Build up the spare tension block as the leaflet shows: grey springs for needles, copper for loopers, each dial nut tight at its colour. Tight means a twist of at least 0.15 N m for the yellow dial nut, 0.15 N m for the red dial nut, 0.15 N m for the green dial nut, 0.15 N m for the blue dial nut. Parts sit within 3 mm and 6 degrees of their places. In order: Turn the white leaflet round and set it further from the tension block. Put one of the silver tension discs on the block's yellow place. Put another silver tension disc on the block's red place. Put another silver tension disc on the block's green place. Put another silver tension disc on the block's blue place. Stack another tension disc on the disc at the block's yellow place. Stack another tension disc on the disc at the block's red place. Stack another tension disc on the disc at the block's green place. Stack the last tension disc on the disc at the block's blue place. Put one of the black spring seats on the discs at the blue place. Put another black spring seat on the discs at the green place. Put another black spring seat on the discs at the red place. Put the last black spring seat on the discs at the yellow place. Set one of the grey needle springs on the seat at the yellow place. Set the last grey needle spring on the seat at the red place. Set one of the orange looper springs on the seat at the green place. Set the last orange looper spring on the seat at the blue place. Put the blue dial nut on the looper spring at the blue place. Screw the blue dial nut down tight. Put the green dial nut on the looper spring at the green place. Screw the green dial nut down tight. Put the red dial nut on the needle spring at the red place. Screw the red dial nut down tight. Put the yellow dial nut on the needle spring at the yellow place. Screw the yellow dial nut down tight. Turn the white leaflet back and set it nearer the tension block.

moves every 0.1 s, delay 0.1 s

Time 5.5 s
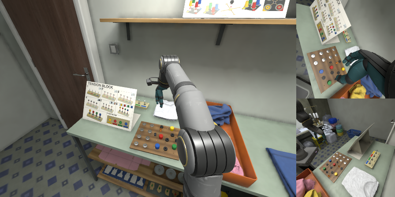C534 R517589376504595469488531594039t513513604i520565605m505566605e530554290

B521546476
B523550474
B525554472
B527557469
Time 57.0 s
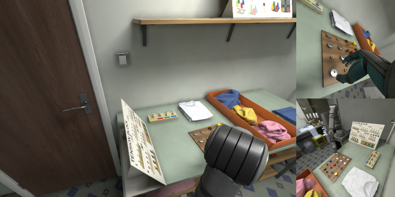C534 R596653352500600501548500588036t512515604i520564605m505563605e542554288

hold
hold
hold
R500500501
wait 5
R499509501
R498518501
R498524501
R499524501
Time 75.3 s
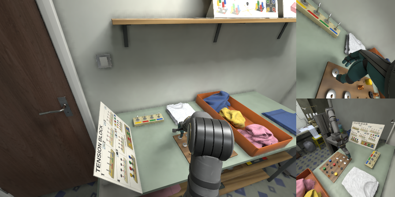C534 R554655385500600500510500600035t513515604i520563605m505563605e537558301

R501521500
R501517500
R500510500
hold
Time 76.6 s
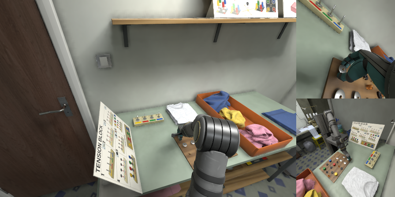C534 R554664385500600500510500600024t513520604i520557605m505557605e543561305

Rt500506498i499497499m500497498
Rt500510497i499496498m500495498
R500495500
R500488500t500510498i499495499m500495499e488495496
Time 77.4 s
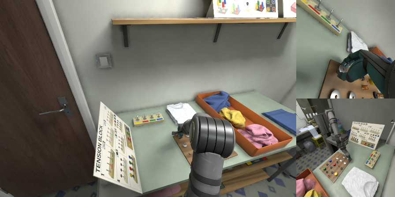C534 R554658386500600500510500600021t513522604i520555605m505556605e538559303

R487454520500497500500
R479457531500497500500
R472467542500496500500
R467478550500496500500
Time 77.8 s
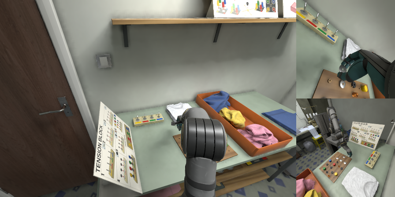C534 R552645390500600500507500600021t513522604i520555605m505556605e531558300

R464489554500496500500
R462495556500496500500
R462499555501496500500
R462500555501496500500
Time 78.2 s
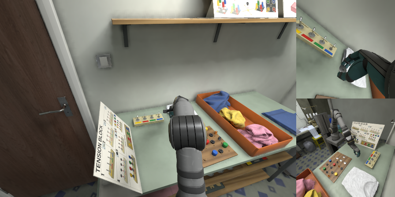C534 R540638408500600499502501600021t513522604i520555605m505556605e526564310

R465501552501496500500
R468502547501496501500
R475510537501497501500
R482517527501497501500
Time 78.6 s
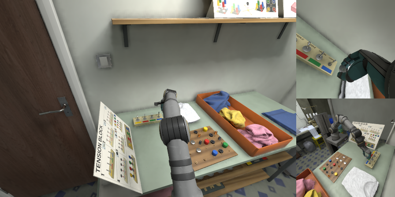C534 R528638425501600499497501600021t513522604i520555605m505556605e523577323

R489521517
R495519509
R498513504
hold
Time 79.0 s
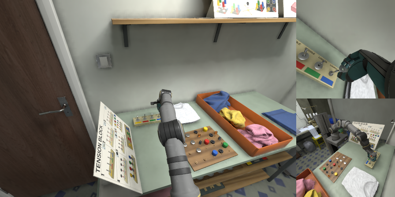C534 R523644432500600499495501600021t513522604i520555605m505556605e523588329

hold
Rt499510498m500495499
hold
hold
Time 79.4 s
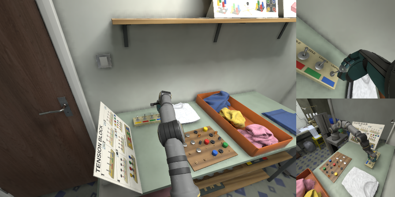C534 R523645433500600500495500600021t513522604i520555605m505556605e523588329

hold
hold
hold
R500501500
R500503500
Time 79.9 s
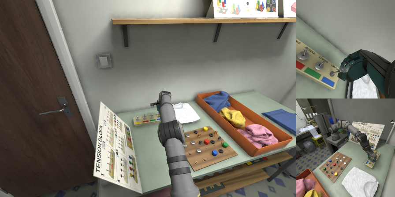C534 R523645433500600500495500600021t512522604i520555605m505556606e523588329

R500504500
R500505500
R500505499
R500504499
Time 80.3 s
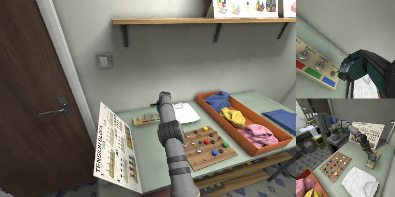C534 R523646433500600500495500600021t512522604i520555605m505556606e523589329

R500503499t502510498m500494498
R500502499
R500502500
R501501501
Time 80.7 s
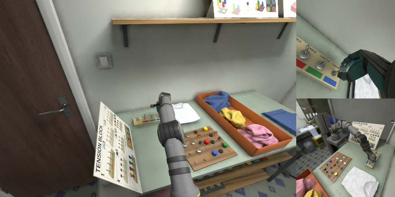C534 R523648432500600500495500600021t513522604i520555605m505556606e523589329

R501501501
R501501501
R501502500t500509498i500496499m500495498
R500502500
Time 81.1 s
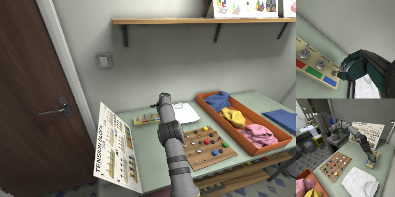C534 R523648433500600500495500600021t513522604i520555605m505556606e523589329

R500503500
R500505500
R500507499
R500508499
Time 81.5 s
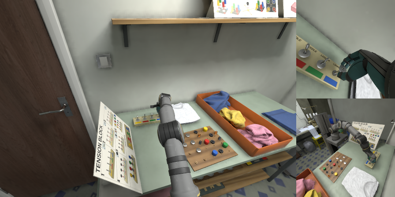C534 R523650433500600500495500600021t513522604i521555605m505556605e523590330

R500506499
R500504500
hold
R500502500
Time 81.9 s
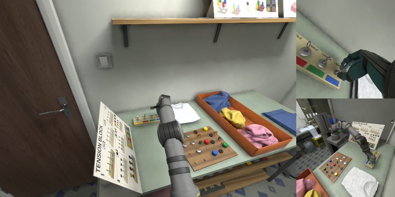C534 R523652433500600500495500600021t513522604i521555605m505556605e523590330

R500501501
hold
hold
R500501500
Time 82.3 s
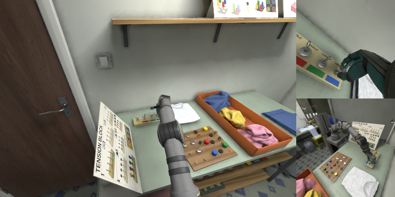C534 R523652433500600500495500600021t513522604i521555605m505556605e523590330

R500501499
R501501499
R501501499
R501502500
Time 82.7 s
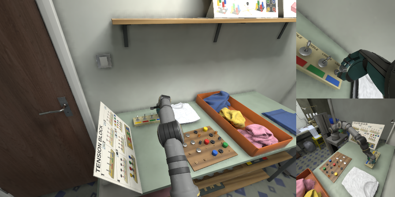C534 R523652433500600500495500600021t513522604i521555605m505556605e523590330

R500504500
R500507500
R500511500
R500513500
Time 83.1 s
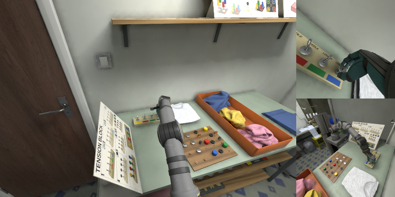C534 R523654433500600500495500600021t513522604i521555605m505556605e523590330

R500514500
R500513500
R500509500
hold
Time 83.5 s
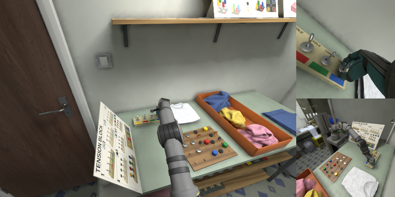C534 R523659433500600500495500600021t513522604i521555605m505556605e523592331

hold
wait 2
Rt500505499i499498500m500497499
R501500500500499500500t501500500i500499500m500499500
R501500500500498500500t500499500i500501500m500501500
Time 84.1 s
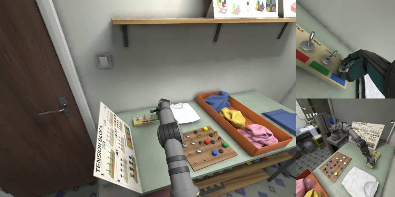C534 R523659433500600500495500600021t513522605i521555605m505556605e523593331

R501498500500497500500t500499500i500502500m500502500
R500488500t500498500i500503500m500503500
R500475500t500497500i500503500m500503500
R501461499500502500500t500495500i500506500m500505500
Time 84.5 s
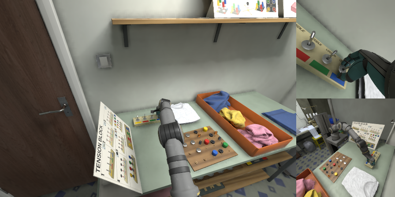C534 R523659433500600500492500600026t513520605i521558605m505558606e523592331

R503453496500504500500
R514454485500505500500
R525460472500506500500e498456474
R536472459500506500500
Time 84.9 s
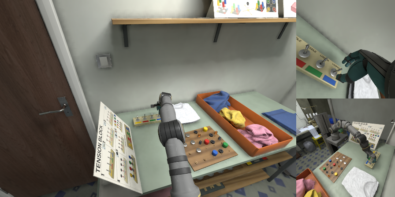C534 R524646431500600500495500600035t513515605i521563605m505563606e523586328

R542482452500507500500
R546491449499507500500
R546497448499507500500
R546500447499507500500
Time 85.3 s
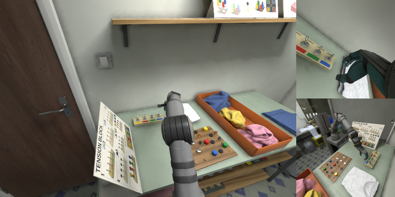C534 R536638417500600501502499600036t513515605i521563605m505563606e525570317

R546501447499507500500
R547500447499507500500
R547500448499507500500
R547501448499507500500
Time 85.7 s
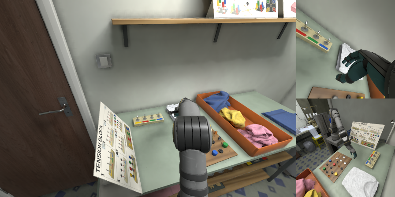C534 R551638400500600501510499599036t513515605i521563605m505563606e530560305

R545504449499507500500
R540512455499506500500
R534522462499506500500
R524530474499505500500
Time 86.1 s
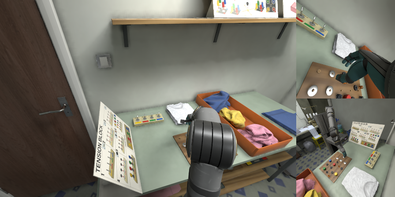C534 R566639383500600501518499598036t513515605i521563605m505563606e535555294

R516533484499504499500
R508530492
R504524496
R502516498
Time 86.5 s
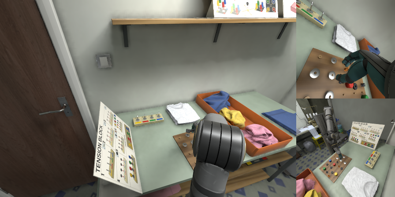C534 R572649376500600500522500597036t513515605i521563605m505563606e538556295

hold
hold
hold
hold
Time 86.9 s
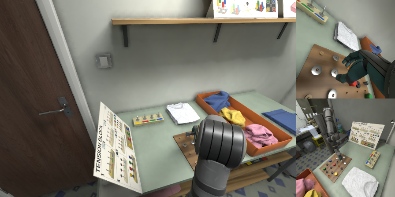C534 R572653376500600500523500597036t513515605i521563605m505563606e540556296

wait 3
R500509500
R500518501
R501524501
R501524501e516508509
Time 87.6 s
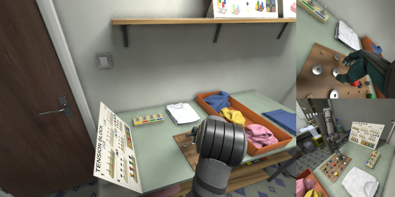C534 R572655376500600500523500597036t513515605i521563605m505563606e541557297

R500520500e516507507
R500516500e515506504
R500510500e511504502
hold
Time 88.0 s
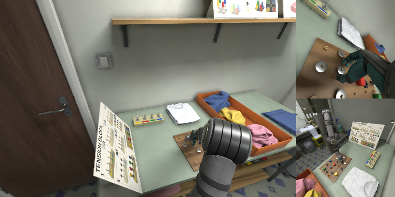C534 R572663376500600500523500597036t513515605i521563605m505563606e546559300

hold
hold
hold
Rt500504500i499496500m500497500
Rt500506500i499494500m500494500
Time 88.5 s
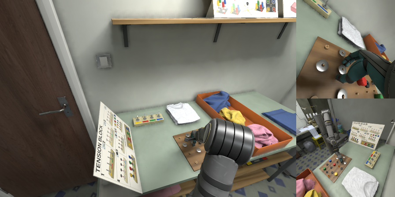C534 R572663376500600500523500597036t513515605i521563605m505563606e548560300

Rt499506500i500494500
Rt499505500i500494500m500494500
Rt500501500i500499500m500499500
Rt501505499i500498499m500498499
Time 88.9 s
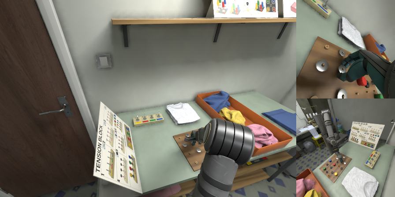C534 R572663376500600500523500597024t513520605i520557606m505557606e548560300

Rt501510498i499496499m500496498
Rt501511497i499495499m500495498
R500499501
R500493500t500511497i500494498m500494498
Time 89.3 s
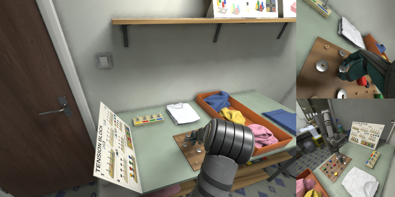C534 R572663376500600500523500597022t513522604i520556605m505557605e548560300

R499486501
R499475501
R498466502
R493457505500498500500
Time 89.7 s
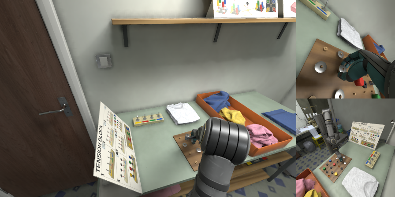C534 R572660376500600500523500597021t513522604i521555605m505557605e544559299

R485451510500497500500
R472453519500496500500
R460460527500495500500
R450473535500495500500
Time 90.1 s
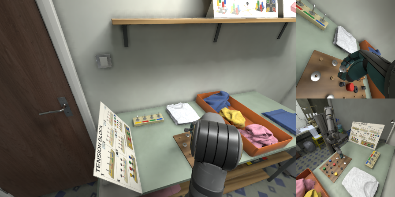C534 R568645379500600500520500598021t512522604i521555605m505557605e536555295

R444484539500495500500
R440493540500495500500
R437498539500494501500t502510497i499495499
R436499537500494501500
